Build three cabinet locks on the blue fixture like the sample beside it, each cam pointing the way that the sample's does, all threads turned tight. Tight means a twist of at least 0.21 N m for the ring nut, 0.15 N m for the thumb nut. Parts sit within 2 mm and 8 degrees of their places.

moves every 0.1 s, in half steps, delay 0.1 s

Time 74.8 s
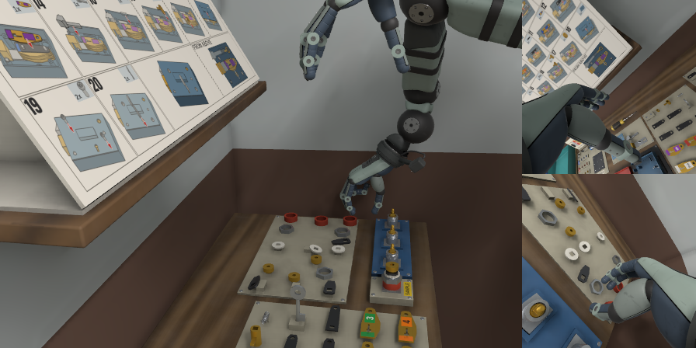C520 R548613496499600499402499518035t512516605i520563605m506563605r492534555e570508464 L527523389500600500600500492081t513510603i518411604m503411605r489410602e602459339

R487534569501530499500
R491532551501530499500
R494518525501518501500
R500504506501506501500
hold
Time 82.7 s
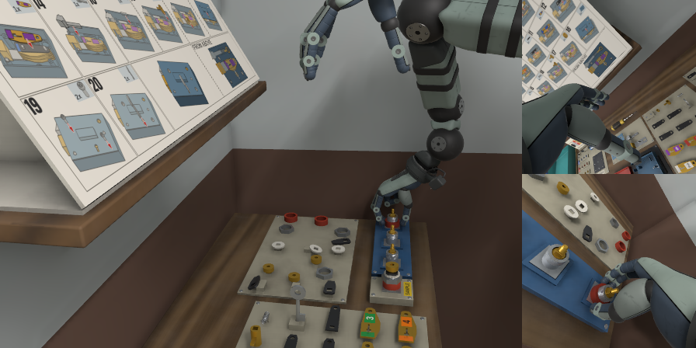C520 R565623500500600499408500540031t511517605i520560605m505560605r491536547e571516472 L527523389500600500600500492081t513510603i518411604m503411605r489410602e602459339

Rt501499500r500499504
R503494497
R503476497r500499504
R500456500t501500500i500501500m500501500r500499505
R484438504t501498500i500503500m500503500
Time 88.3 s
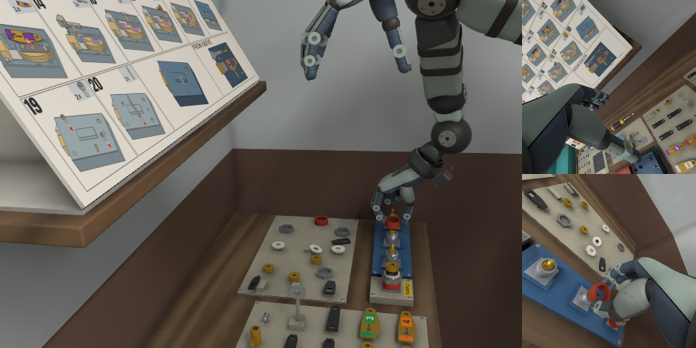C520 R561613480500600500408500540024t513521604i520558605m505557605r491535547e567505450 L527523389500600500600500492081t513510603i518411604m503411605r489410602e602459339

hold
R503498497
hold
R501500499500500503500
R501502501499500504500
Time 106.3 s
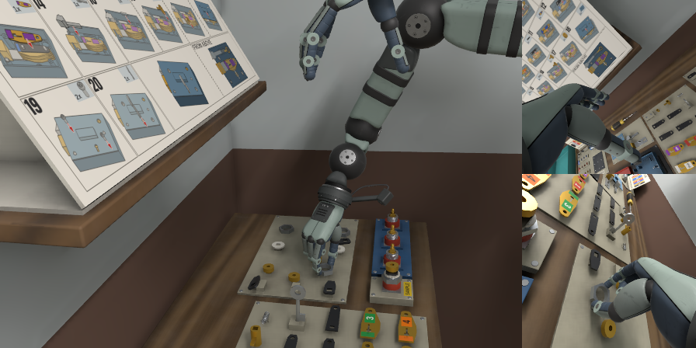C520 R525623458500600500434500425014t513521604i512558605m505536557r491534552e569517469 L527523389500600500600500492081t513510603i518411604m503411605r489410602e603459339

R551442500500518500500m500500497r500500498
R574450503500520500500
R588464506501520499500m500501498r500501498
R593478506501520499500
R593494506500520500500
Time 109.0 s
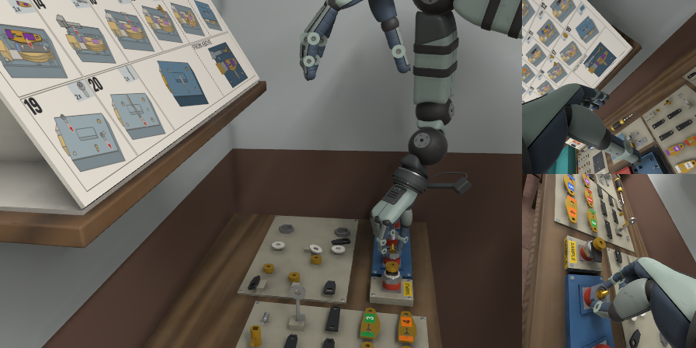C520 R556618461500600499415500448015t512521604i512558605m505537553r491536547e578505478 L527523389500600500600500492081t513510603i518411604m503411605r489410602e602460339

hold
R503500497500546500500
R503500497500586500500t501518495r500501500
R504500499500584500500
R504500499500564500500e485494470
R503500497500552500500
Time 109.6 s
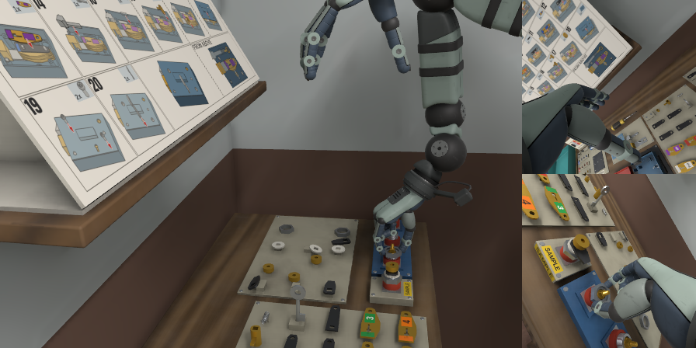C520 R557619461500600499400500497014t511521604i512558605m505537553r491536547e576504475 L527523389500600500600500492081t513510603i518411604m503411605r489410602e603460339

R503500497500550500500
R503500497500550500500
R503500497500550500500
R503500497500548500500
R503500497500548500500t504517495i503483495
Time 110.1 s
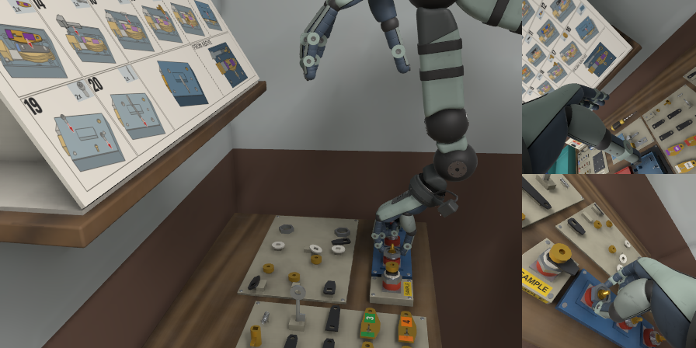C520 R557619461499600498409500542014t511521604i512558605m505537553r491536547e570502459 L527523389500600500600500492081t513510603i518411604m503411605r489410602e603460339

R503500497501556499500
R501500499501572499500
R501500499500586500500
R501500499500598500500
R501500499501606499500
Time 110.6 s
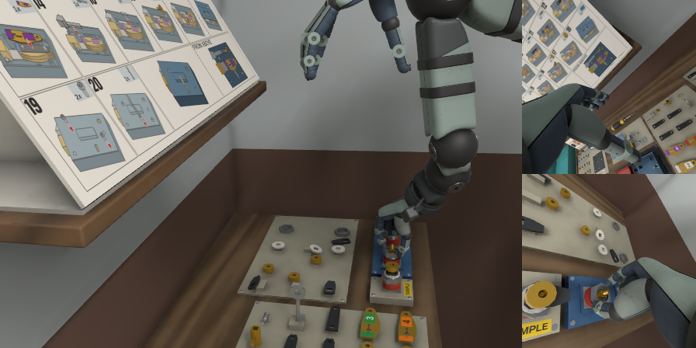C520 R557619461498600499453500588014t511522604i513558605m505537553r491536547e566506441 L527523389500600500600500492081t513510603i518411604m503411605r489410602e603460339

R501500499501610499500
R501500499500610500500
R501500499499612499500t505517495
R503500500499610499500
R503500500499610499500
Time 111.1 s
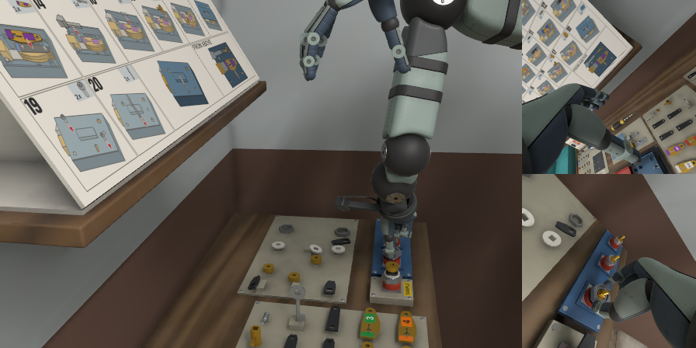C520 R556619461499600501550499586014t512521604i513558605m505537553r491536547e565509444 L527523389500600500600500492081t513510603i518411604m503411605r489410602e603460339

R503500500499608499500
R503500500499610499500
R503500500500610500500
R503500500499608501500e528540594
R501500501499602501500t502514496i501486496
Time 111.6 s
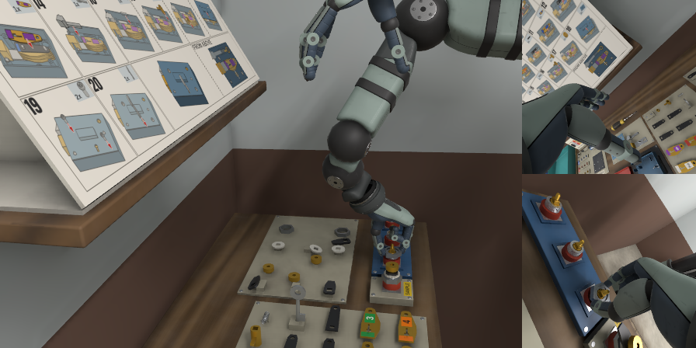C520 R556619460500600502599500512014t513521604i513558605m505537553r491536547e566517462 L527523389500600500600500492081t513510603i518411604m503411605r489410602e603459339

R503498503500570500500t500505499i500495499
R503498500500530500500t500499500i501500500
Ri501501500
Rt502499500
Ri500501500
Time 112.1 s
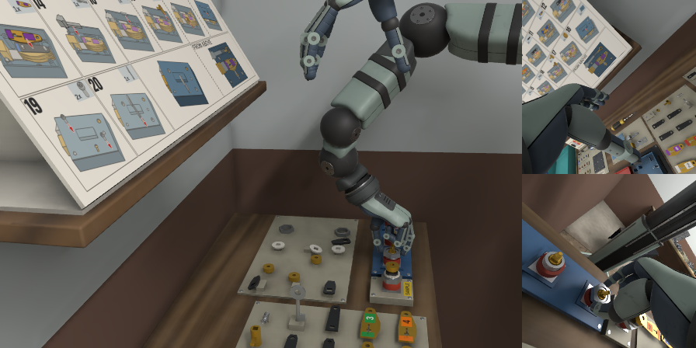C520 R556619461501600501592500461017t512519604i513560605m505537553r491536547e573522477 L527523389500600500600500492081t513510603i518411604m503411605r489410602e603459339

Rt501498500i500502500
R501498499500500500500t501496500i500504500
hold
R503498497500496500500t500496500i500502500m500499503r500499503
R503500497500464500500t499498500m500500505r500498505
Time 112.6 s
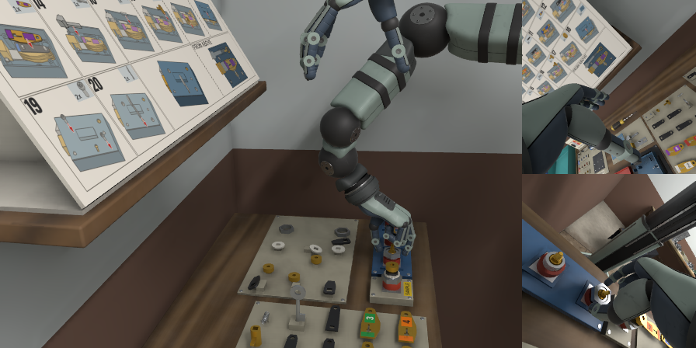C520 R556619461501600501592500461023t514516604i513564605m505537553r491536547e573522477 L527523389500600500600500492081t513510603i518411604m503411605r489410602e603459339

R503500497500424500500m500500505r500498506
R501498496500402500500m500500505r500499505
R501496496500396500500m500500504r500499504
R503496497499396499500m500500504
R504498499499396499500m500500502
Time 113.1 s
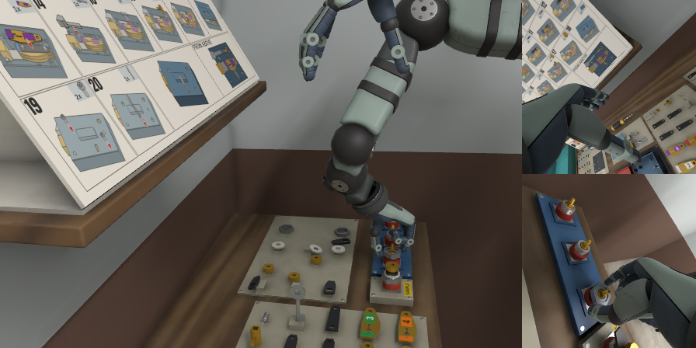C520 R556619461500600501596499527024t513514604i513564605m505537560r491534554e566517459 L526523389500600500600500492081t513510603i518411604m503411605r489410602e603459339

R503498500500396500500
R503498500499398501500
R503498497499398501500
R501498499500396500500e503482469
R501498499500396500500
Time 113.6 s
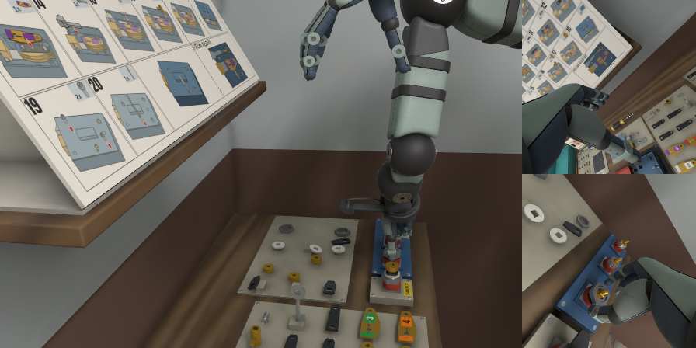C520 R557619461500600500531500595024t513514604i513564605m505537562r491534555e565509444 L527523389500600500600500492081t513510603i518411604m503411605r489410602e603459339

R501500499499396501500
R501500499499396501500
R501498499499398501500
R501498499499416501500
R500498500499436501500e508488540
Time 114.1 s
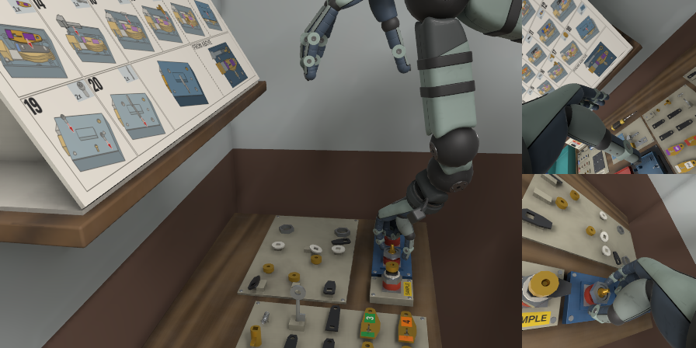C520 R557619461501600500432500574024t513514604i513564605m505537562r491534555e566506443 L527523389500600500600500492081t513510603i518411604m503411605r489410602e603460339

R500500497500446500500
R500498497501450501500
R503500500500452500500
R503498500500452500500
R501498499500450500500
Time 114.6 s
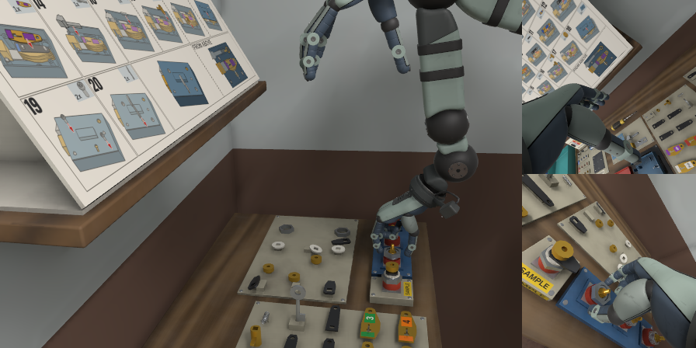C520 R557619461501600500406501533024t513514604i513564605m505537562r491534555e570503458 L527523389500600500600500492081t513510603i518411604m503411605r489410602e602459339

R500498497500450500500e533508577
R500498497499444501500
R500498497499428501500
R500498497499414501500t500502500
R499498496499406501500i500498500
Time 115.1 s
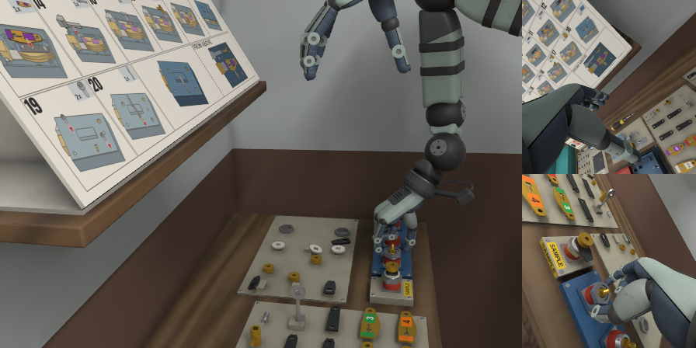C520 R557619461500600500403500477024t513514604i513564605m505537562r491534555e578504478 L527523389500600500600500492081t513510603i518411604m503411605r489410602e603460339

R500498497500406500500t500507499i500493499m500500499r500500499
R501498499500440500500t501513498i501487498m500500497r500500497
R503498497500478500500t500500501i499500500m500500501r501500500
Rt500499501i500501501
Rt500506499i500494499m500500501r500500501
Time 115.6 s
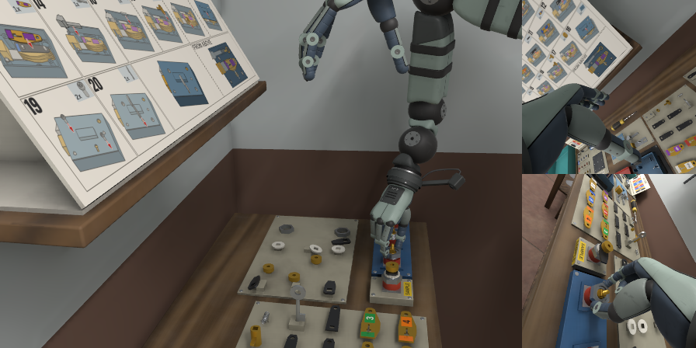C520 R556619461500600500429500430016t513520604i513559605m505537560r491534554e579505479 L526523389500600500600500492081t513510603i518411604m503411605r489410602e603460339

Rt501515496i502485496m500500497r500500498
Rt501518495i502482495m500500497
Rm500500497
R501498499500506500500i502483495m500500497r500500498
R501500499500542500500t501517495r500500498
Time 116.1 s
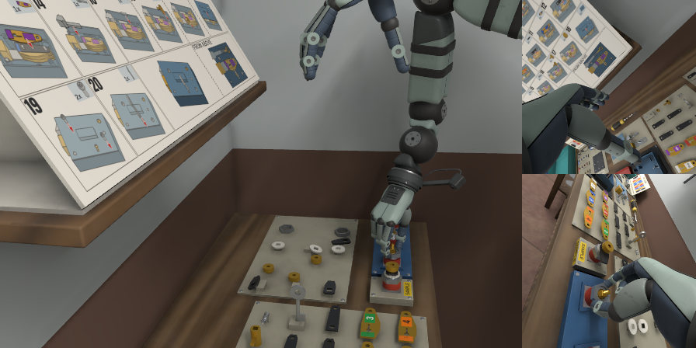C520 R557619461500600500428500431014t513521604i513558605m505537559r492533553e579505479 L527523389500600500600500492081t513510603i518411604m503411605r489410602e603460339

R503500497500580500500m500500497r500500498
R503500497500594500500r500500498
R501502499501590499500
R501502499501576499500m500500498r500500498e478494463
R503500497501560501500
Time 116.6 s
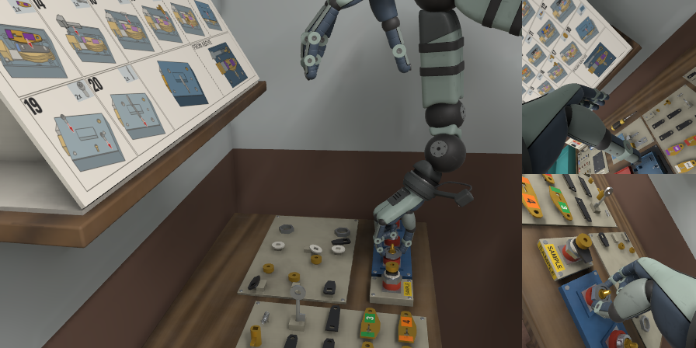C520 R557619461501600499401501488014t512522604i512559605m505537555r492534550e578504477 L527522389500600500600500492081t513510603i518411604m503411605r489410602e603460339

R504502499501550501500
R504502499500548500500t503516495m500501498r500501499
R504500499500548500500
R504500499501550499500
R503500497500550497500
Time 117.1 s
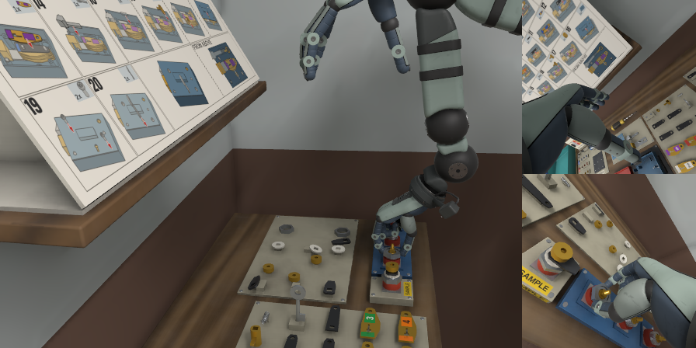C520 R557619461500600500409500542014t512522604i512559605m505538553r492534548e571503462 L527523389500600500600500492081t513510603i518411604m503411605r489410602e602459339

R501500499500550500500r500501499
R503500500500558500500
R501502499501580499500
R501502499501598499500
R503500497500604500500
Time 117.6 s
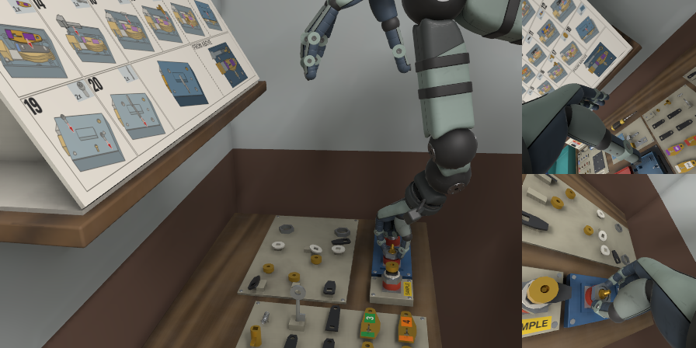C520 R557619461500600500450500586014t513522604i512559605m505538552r492535547e566507445 L527522389500600500600500492081t513510603i518411604m503411605r489410602e603459339

R501500499500604500500
R503502500499604499500
R504502499499604499500
R503500497500604500500
R503502497500604500500
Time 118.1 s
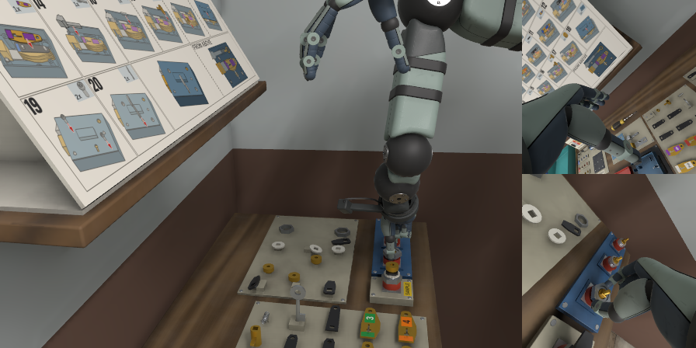C520 R556619461500600500544500590014t513522604i512559605m505538552r492535547e565510447 L527523389500600500600500492081t513510603i518411604m503411605r489410602e603459339

R501502499499604499500
R501500499499604499500
R503502497500604500500
R503502497500602500500
R501500499499602501500
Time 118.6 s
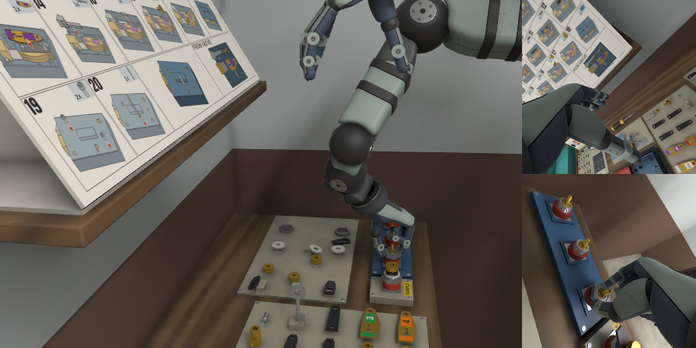C520 R556620460500600501599500514014t514522604i512559605m505538552r492535547e566518461 L527523389500600500600500492081t513510603i518411604m503411605r489410602e603459339

R503500500499590501500t500510498i502488498r500501500e540538587
R503500500500554500500t500502500i501497500r500501500
R503500497500508500500t500499500i500501500r500499500
R501500496500452500500r500499500
R501500496500412500500i499501500
